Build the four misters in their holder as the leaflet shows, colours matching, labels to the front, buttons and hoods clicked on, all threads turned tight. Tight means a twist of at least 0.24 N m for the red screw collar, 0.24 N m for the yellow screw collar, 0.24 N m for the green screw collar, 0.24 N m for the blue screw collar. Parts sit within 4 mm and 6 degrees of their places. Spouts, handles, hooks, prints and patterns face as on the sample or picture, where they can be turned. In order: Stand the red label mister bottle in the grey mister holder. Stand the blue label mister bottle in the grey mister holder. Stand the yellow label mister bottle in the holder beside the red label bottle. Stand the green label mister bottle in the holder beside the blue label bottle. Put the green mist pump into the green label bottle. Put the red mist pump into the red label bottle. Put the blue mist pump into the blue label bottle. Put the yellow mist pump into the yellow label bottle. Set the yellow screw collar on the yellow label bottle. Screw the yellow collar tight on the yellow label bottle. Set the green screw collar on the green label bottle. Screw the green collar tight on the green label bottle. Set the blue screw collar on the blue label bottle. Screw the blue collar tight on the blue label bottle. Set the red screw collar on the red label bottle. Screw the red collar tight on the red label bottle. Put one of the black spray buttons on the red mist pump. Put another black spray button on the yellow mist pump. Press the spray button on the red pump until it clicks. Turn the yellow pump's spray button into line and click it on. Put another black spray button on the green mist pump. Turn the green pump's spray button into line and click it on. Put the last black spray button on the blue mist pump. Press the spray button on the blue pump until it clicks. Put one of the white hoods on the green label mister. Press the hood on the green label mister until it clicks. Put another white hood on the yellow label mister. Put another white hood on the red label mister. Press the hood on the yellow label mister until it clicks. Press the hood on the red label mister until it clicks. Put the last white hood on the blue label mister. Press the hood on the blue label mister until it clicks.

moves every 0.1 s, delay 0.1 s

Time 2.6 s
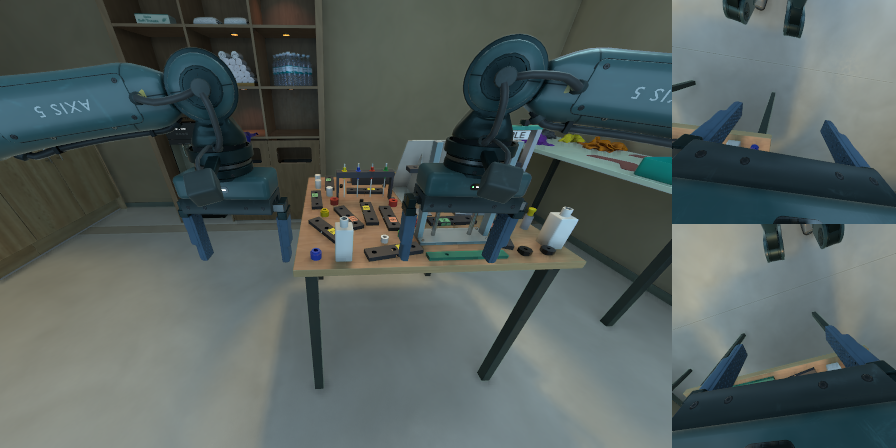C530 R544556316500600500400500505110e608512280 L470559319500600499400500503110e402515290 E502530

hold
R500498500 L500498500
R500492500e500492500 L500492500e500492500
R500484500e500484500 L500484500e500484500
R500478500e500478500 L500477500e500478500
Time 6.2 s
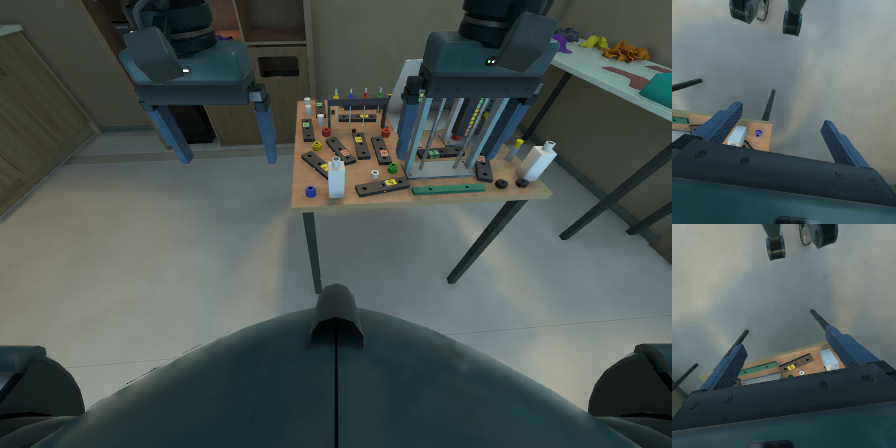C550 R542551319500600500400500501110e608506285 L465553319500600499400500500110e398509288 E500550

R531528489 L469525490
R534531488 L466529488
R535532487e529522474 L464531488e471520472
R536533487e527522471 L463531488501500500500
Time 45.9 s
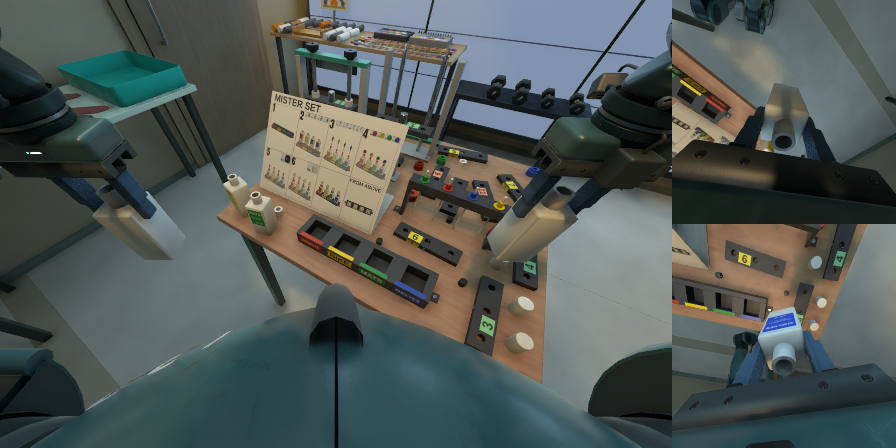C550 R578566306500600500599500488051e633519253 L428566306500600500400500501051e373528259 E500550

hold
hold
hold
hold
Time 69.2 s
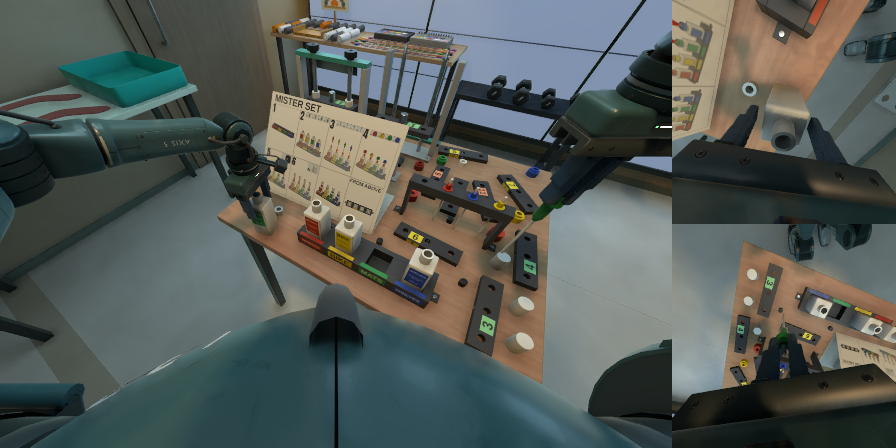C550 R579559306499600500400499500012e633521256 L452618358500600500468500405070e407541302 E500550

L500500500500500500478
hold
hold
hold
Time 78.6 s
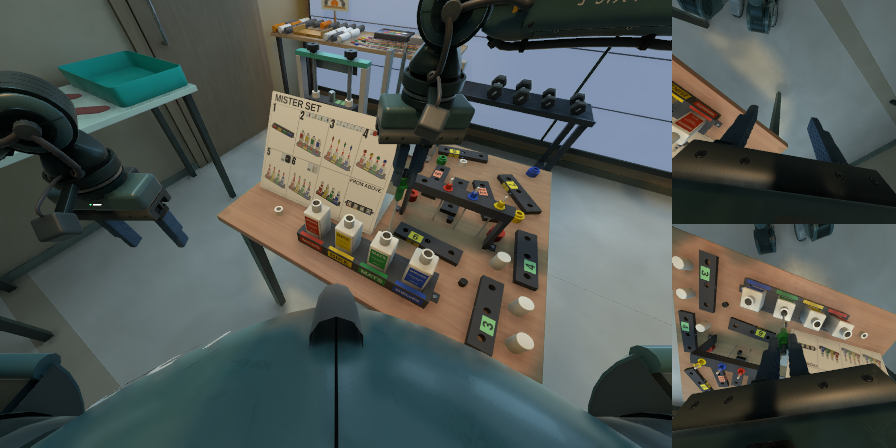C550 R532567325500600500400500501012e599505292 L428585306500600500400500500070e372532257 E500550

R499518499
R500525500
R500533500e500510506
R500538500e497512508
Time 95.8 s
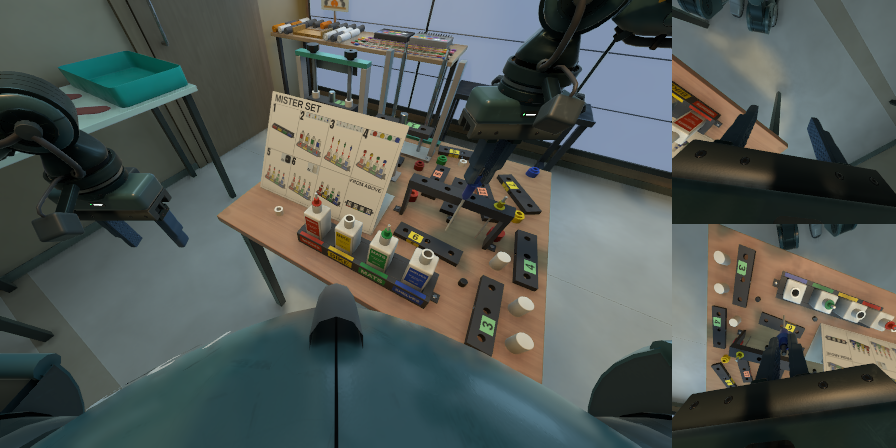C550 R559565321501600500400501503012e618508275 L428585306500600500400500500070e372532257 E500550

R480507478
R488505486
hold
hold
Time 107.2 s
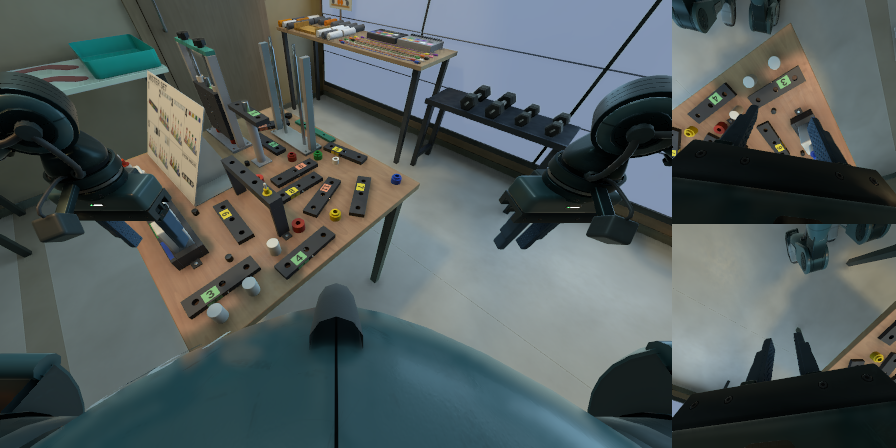C550 R578585305500600500400500500028e632526249 L428585306500600500400500500070e370532258 E500550

B549464568
B548464567
B547465565
B546466563
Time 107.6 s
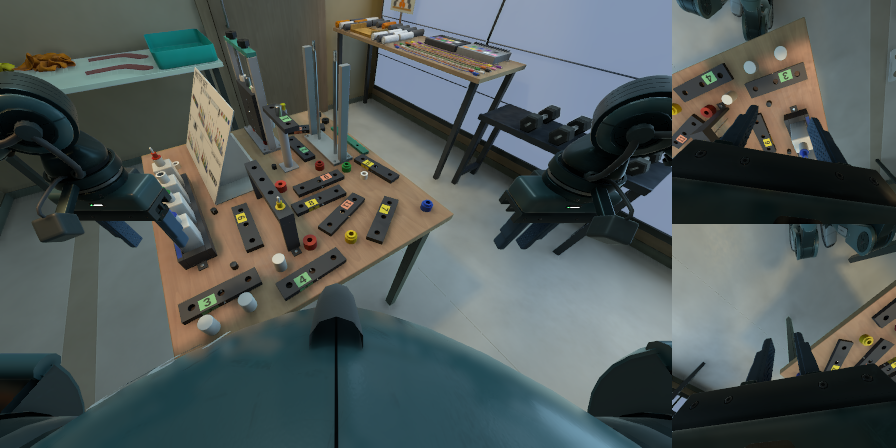C550 R578585305500600500400500500028e633526250 L428585306500600500400500500070e371532258 E500550

B544468561
B542469559
B540470557
B538471553
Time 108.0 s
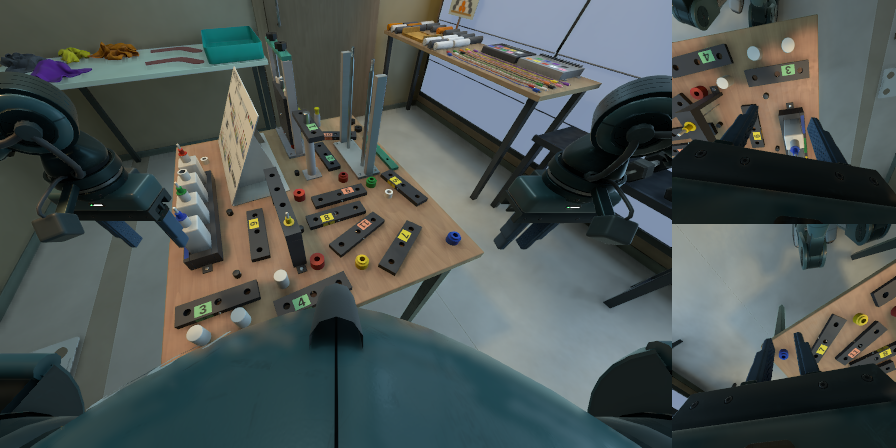C550 R578585305500600500400500500028e633526251 L428585306500600500400500500070e371532258 E500550

B536472550
B534474548
B531476544
B529478541
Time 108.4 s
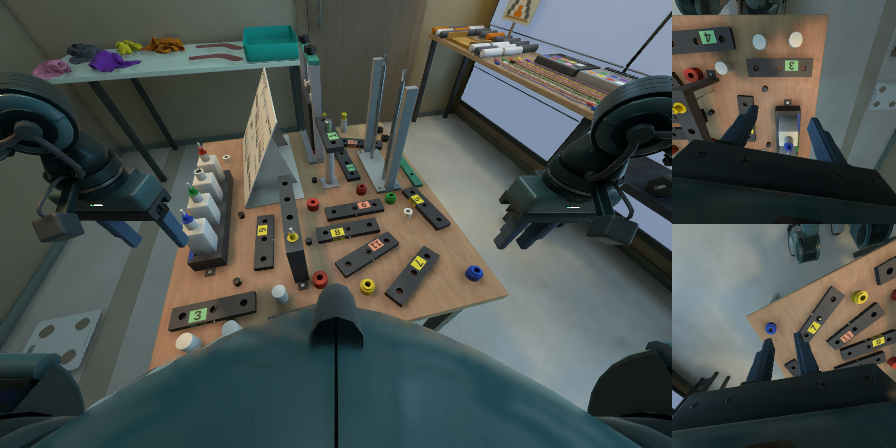C550 R578585305500600500400500500028e633526251 L428585306500600500400500500070e371532258 E500550

B526479538
B524481534
B521483530
B518486526
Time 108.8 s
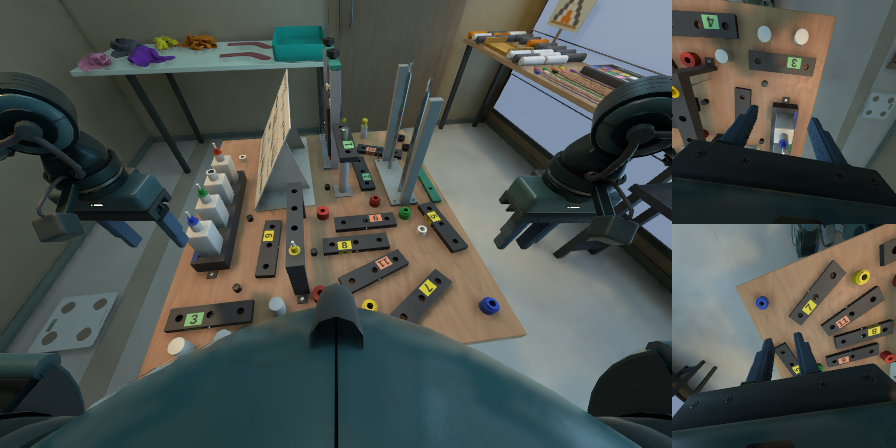C550 R578585305500600500400500500028e633526253 L428585306500600500400500500070e371532257 E500550

B515488522
B513490518
B510492514
B507494510
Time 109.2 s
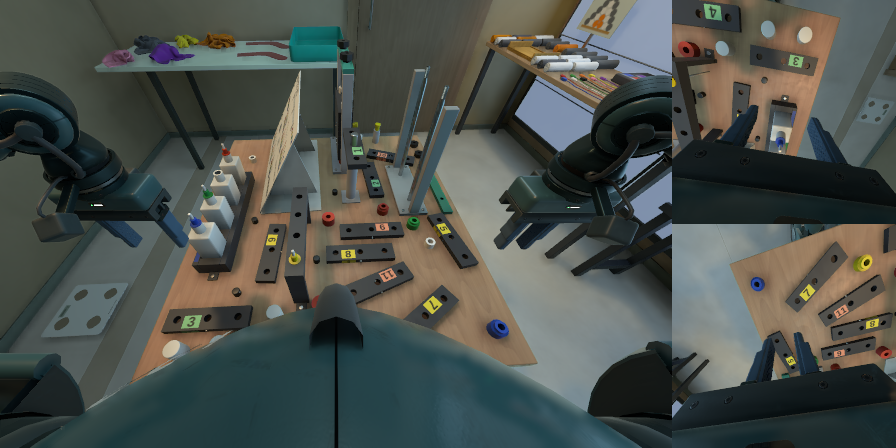C550 R578585305500600500400500500028e634526254 L428585306500600500400500500070e372532257 E500550

B504497506
hold
hold
hold
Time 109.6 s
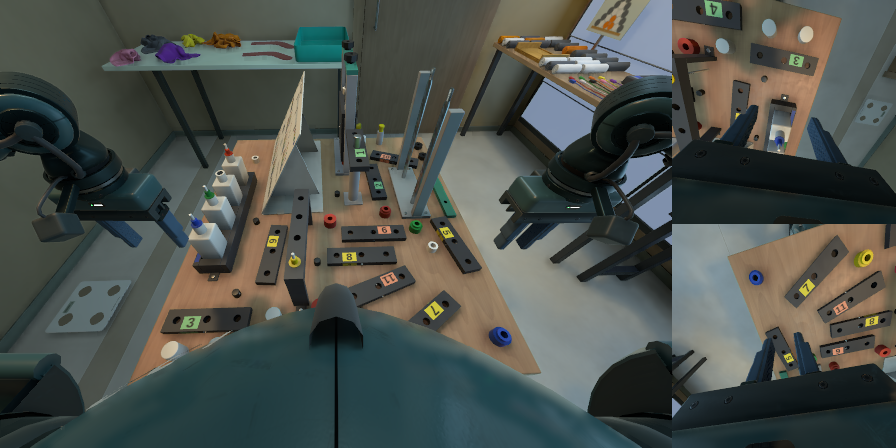C550 R578585305500600500400500500028e634526255 L428585306500600500400500500070e372532257 E500550

hold
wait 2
L505501500500500500460
L513502500500500500460
L525504501500500500461
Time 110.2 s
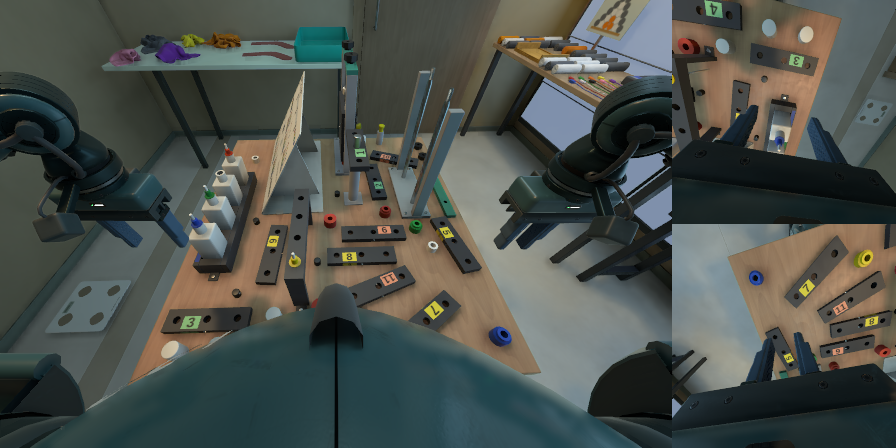C550 R578585305500600500400500500028e634526255 L429585306500600500400500500067e372532258 E500550

L536505502500499500500
L544506502
L549506502500499500500e526488545
L551507502500499499500e531487545
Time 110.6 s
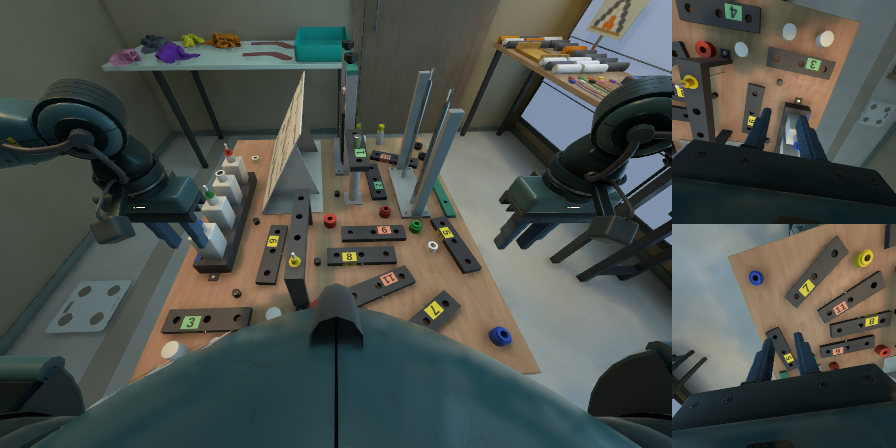C550 R578585305500600500400500500028e634526255 L443587307499600500400499499031e378529270 E500550

L551507503500498499500e536489544
L551508503e539492542
L551507502
L546506502
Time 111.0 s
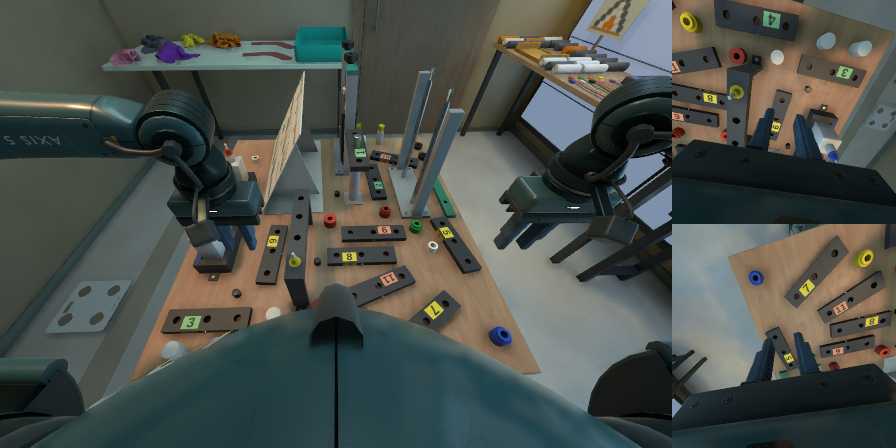C550 R578585305500600500400500500028e634526255 L464590308499600500400499497028e393524289 E500550

L540505502
L529504502500499499500
L519502501
L509501500
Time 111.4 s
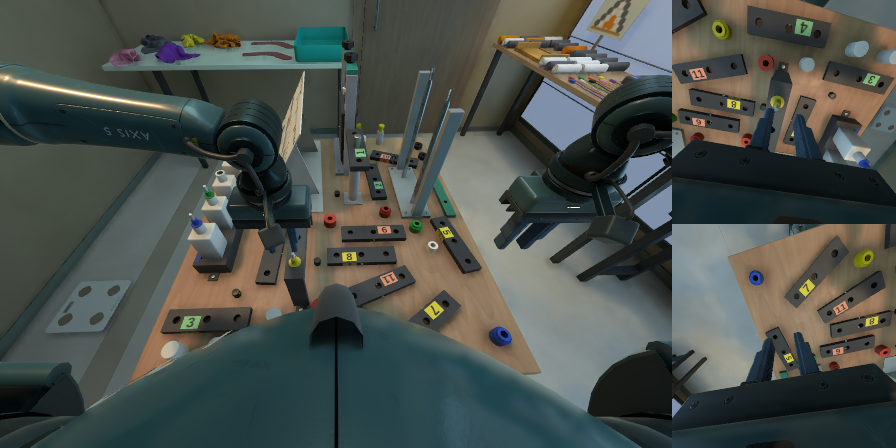C550 R578585305500600500400500500028e634526255 L481592308499600500400499497028e408524301 E500550

hold
hold
hold
hold
L498506500
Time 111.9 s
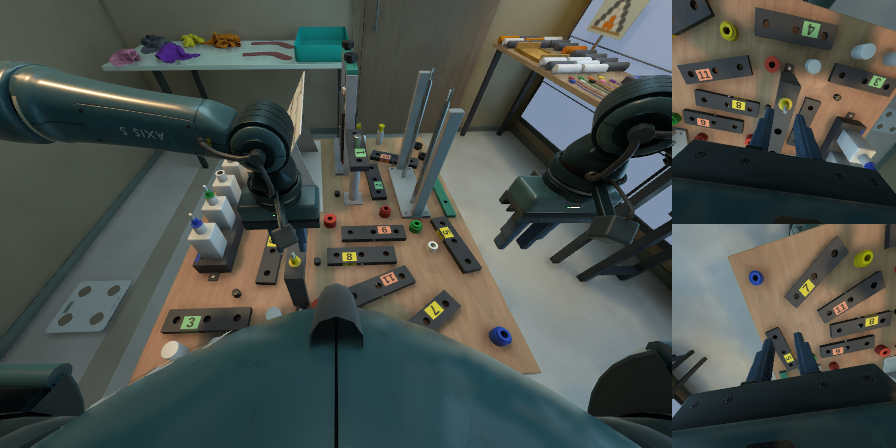C550 R578585305500600500400500500028e634526255 L483593308500600500400500496028e410524302 E500550

L497512500
L498520500
L499524501
L500522501e503508503
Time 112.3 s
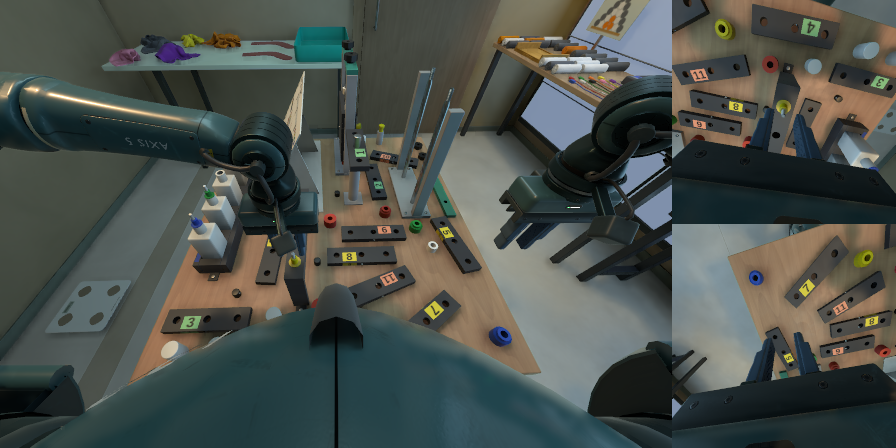C550 R578585305500600500400500500028e634526255 L482597308500600500400500496028e409526302 E500550

L499515500
L500507500
L500503500
hold
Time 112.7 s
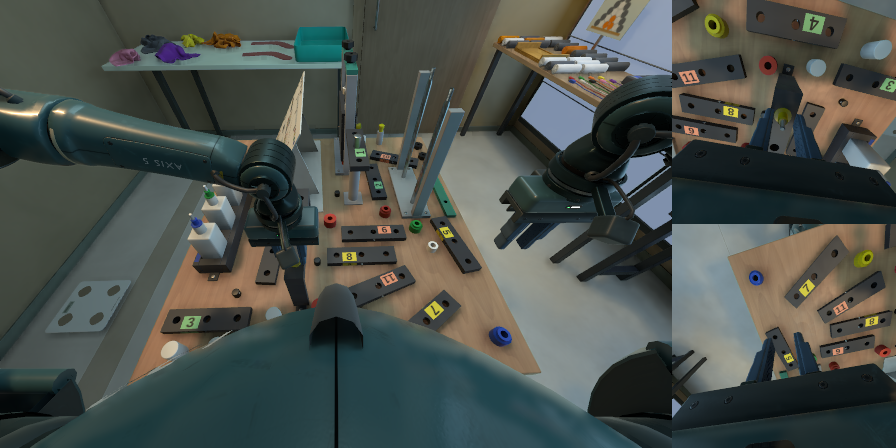C550 R578585305500600500400500500028e634526255 L482604308500600500400500497028e410529303 E500550

L500500500500499500481
hold
hold
hold
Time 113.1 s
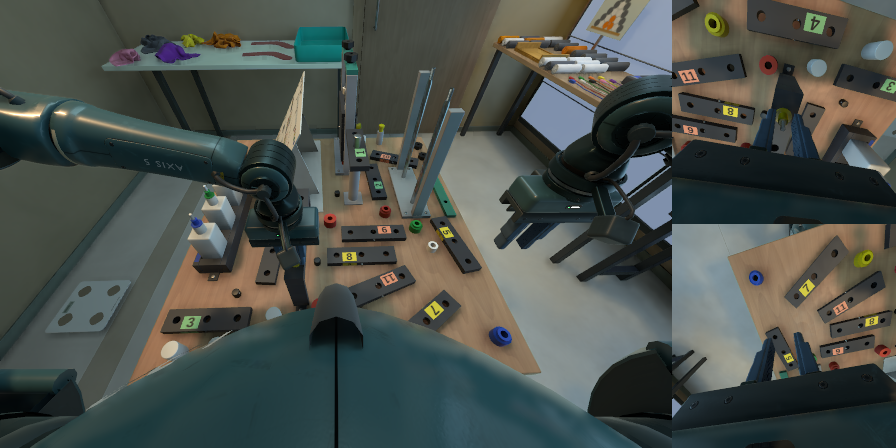C550 R578585305500600500400500500028e634526255 L482604308500600500400500496019e410529303 E500550

hold
hold
L500493500
L500484500
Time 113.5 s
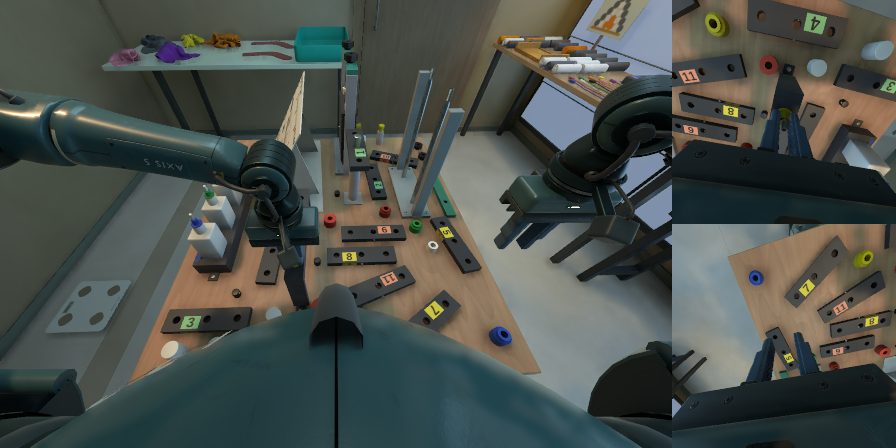C550 R578585305500600500400500500028e634526255 L482604308500600500400500496012e410529303 E500550

L500470500
L500459499
L500449499
L500445499e497471490
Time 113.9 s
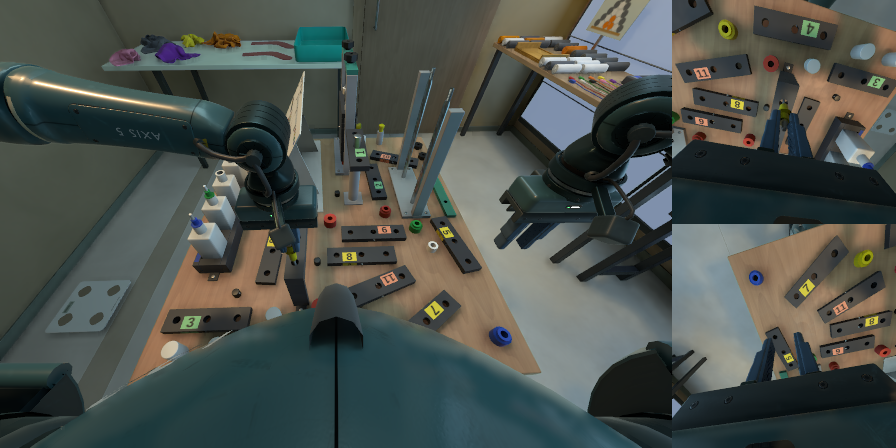C550 R578585305500600500400500500028e634526255 L482590308500600500400500496012e409524301 E500550

L499443501
L497445504500499501500
L489450512500495500500
L480459522500490500500
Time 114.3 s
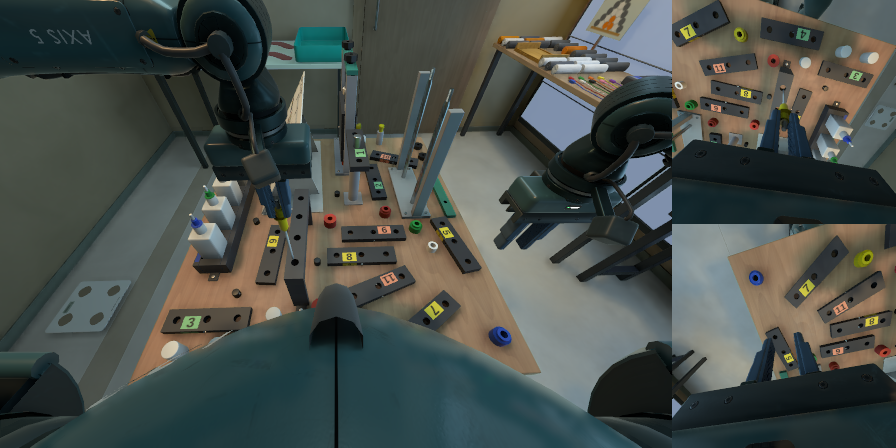C550 R578585305500600500400500500028e634526255 L481567310500600500400500494012e408513297 E500550

L471476533500486500500
L466491540500483500500e486502491
L463502543500482500500e488505493
L463505543500482500500
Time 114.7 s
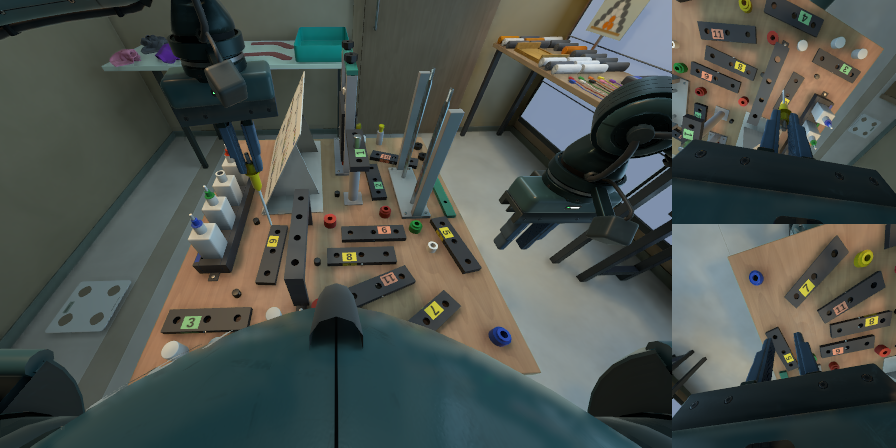C550 R578585305500600500400500500028e634526255 L469559324500600500404500473012e402511293 E500550

L463507543500481500500
L464507543500481500500
L463508543501481501500
L464508543501482501500
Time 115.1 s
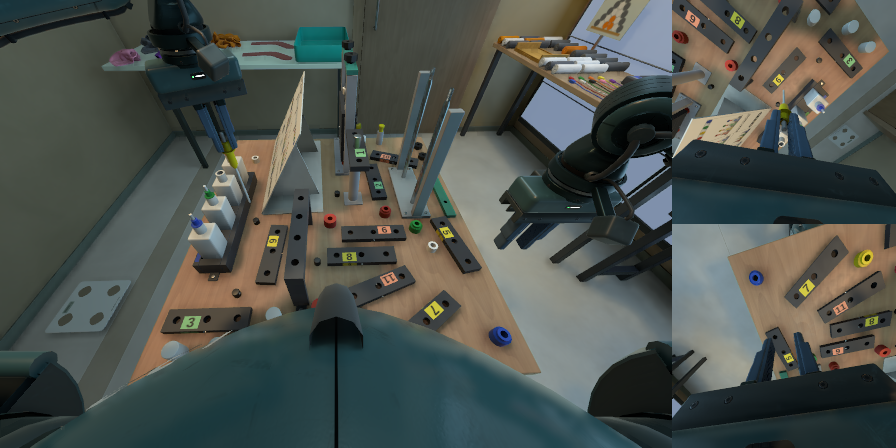C550 R578585305500600500400500500028e634526255 L454561342500600499414500448012e399515292 E500550

L464508542500483500500
L464508543500482500500
L464508543501482500500
L465507543501483500500
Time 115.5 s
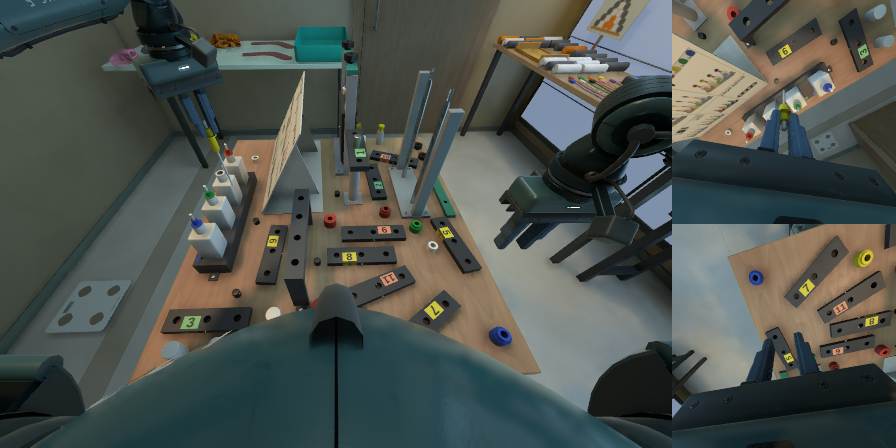C550 R578585305500600500400500500028e634526255 L438564360500600499431499428012e401518295 E500550

L467507541501483500500
L471506537501485501500
L479505527501489501500
L488503517501493500500
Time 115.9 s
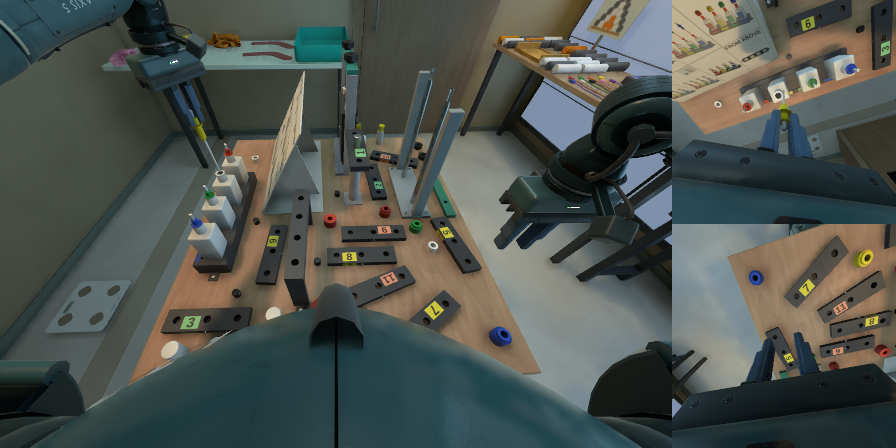C550 R578585305500600500400500500028e634526255 L425567376500600500449500414012e411521302 E500550

L495502509
hold
L500500501
hold
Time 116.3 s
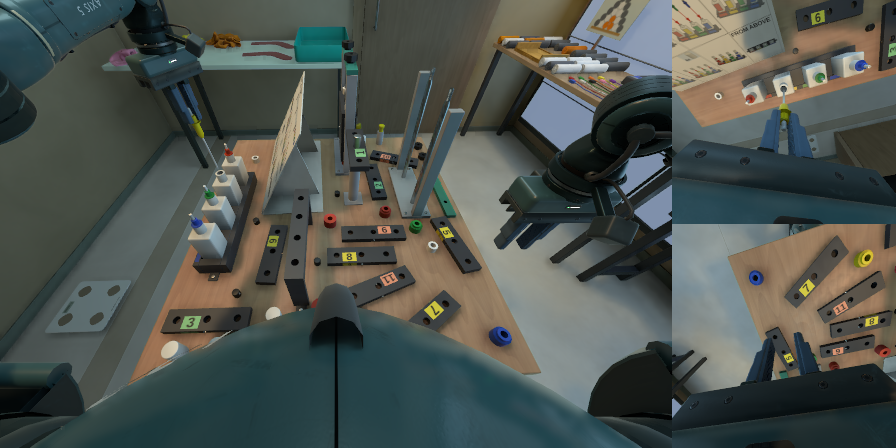C550 R578585305500600500400500500028e634526255 L422568379500600500453500412012e416522305 E500550

L500500500
L501505500499500500500
L502510500
L501518500499500500500
L500525500
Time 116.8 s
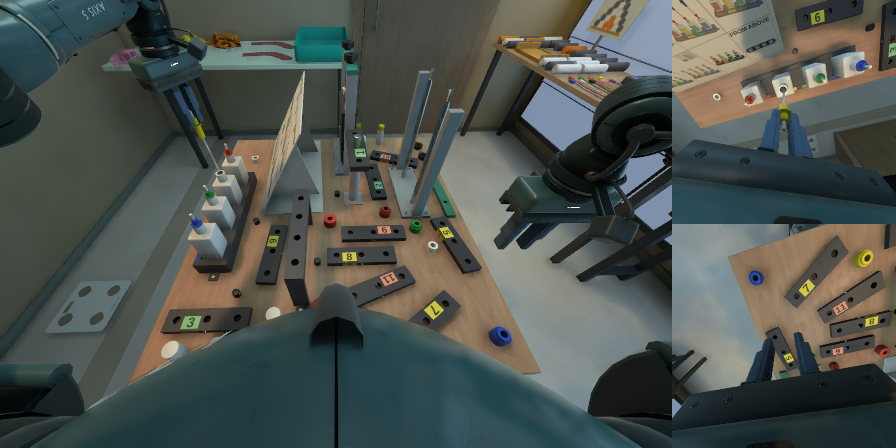C550 R578585305500600500400500500028e634526255 L423570379500600499453499412012e417523305 E500550

L500533500
L500538500
L500539501
L499538502e500514502
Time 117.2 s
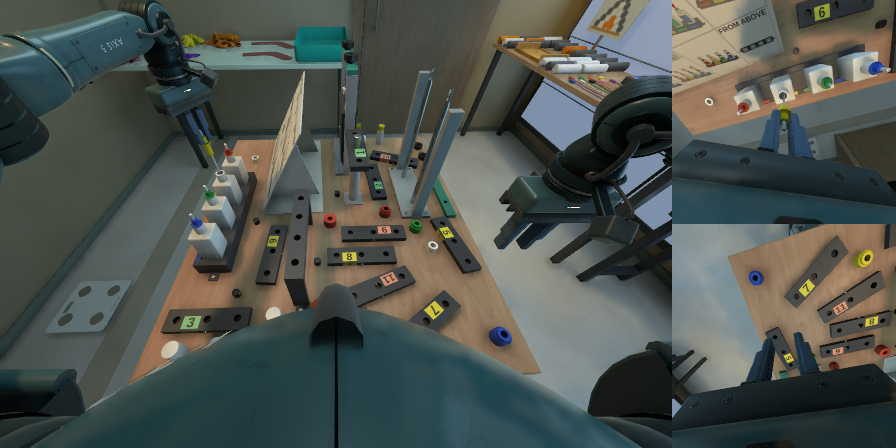C550 R578585305500600500400500500028e634526255 L423583379500600499453499412012e414529305 E500550

L500533501
L500527500
L500522500
L500520500
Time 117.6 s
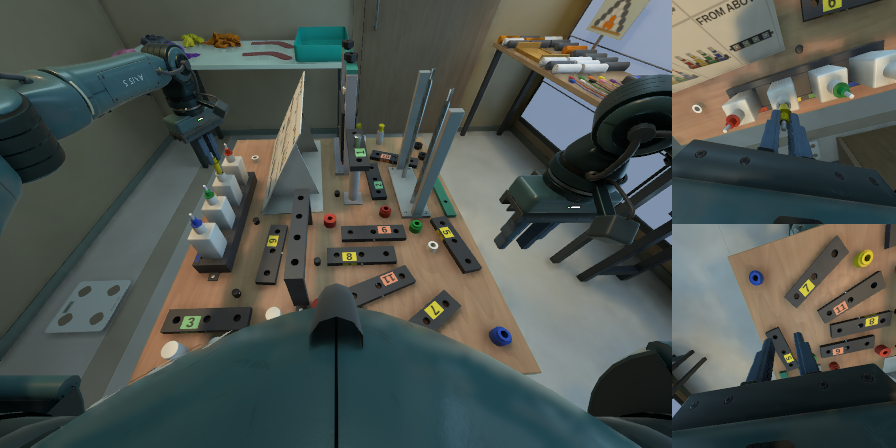C550 R578585305500600500400500500028e634526255 L423596379500600499453499412012e414535305 E500550

L500515500
L500511500
L500505500
hold
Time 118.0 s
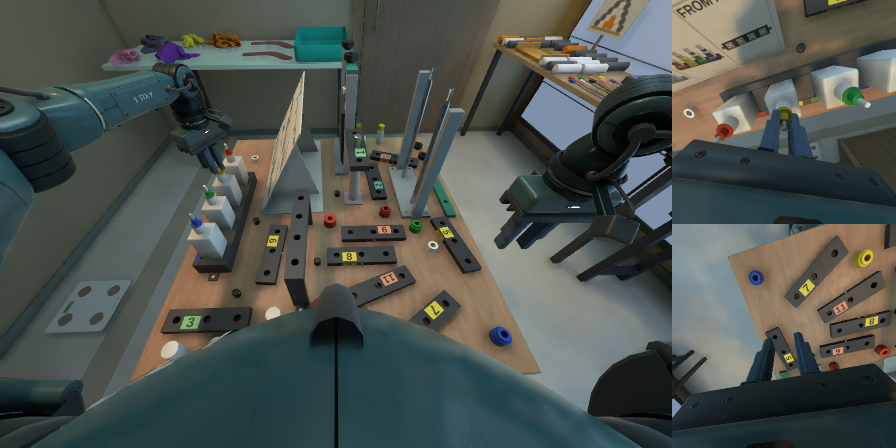C550 R578585305500600500400500500028e634526255 L423603379500600499453499412012e414538306 E500550

hold
hold
L500501500500500500516
hold
hold
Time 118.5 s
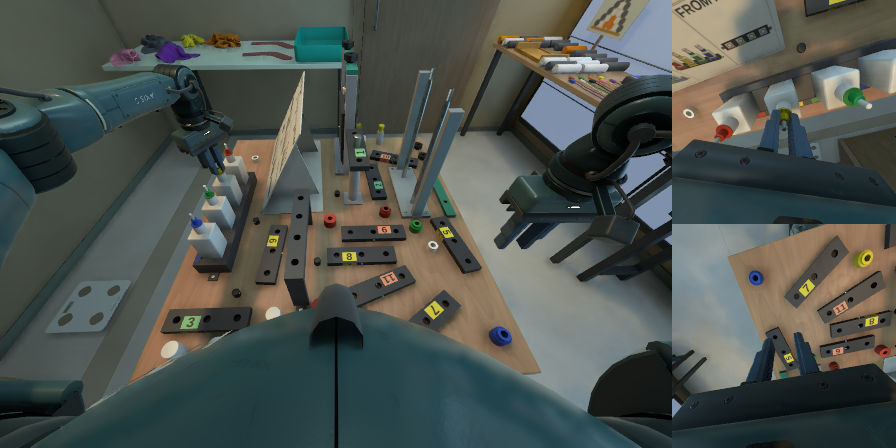C550 R578585305500600500400500500028e634526255 L423604379500600499453499412018e414538306 E500550

hold
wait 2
R497501502500500500518 L500497500
R492501505 L501492499
R482503511 L506487495500501500518
